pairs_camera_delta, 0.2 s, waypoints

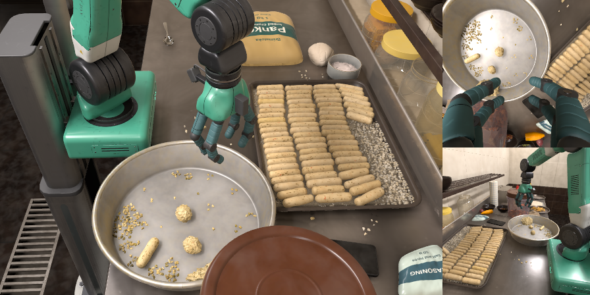R 6 -6 803, 1 73 69, 72 -48 50, 47, tips 18 -33 147, 18 30 146, -18 30 146, -18 -30 146. Camera 784, 1 -72 -70

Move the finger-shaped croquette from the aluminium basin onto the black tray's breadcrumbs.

position x=-23 y=+21 z=-12 rotation rx=-0.6 ry=+6.8 rz=+6.6 grip=-20 thumb thumb_x=+0 thumb_y=+6 thumb_z=-1 index index_x=+0 index_y=-7 index_z=-1 middle middle_x=+0 middle_y=-7 middle_z=-1 ring ring_x=+0 ring_y=+7 ring_z=-1
